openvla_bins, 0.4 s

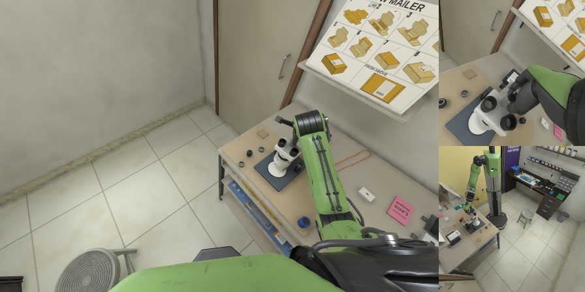R 304 -26 706, 1 57 82, 62 -65 44, 10, tips 9 29 125, 20 63 126, 6 45 70, -10 41 62. Base. Camera 822, 0 -58 -82

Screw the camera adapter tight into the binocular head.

128 128 128 128 128 128 34 127 115 130 125 141 131 128 128 128 128 128 128 128 128 128
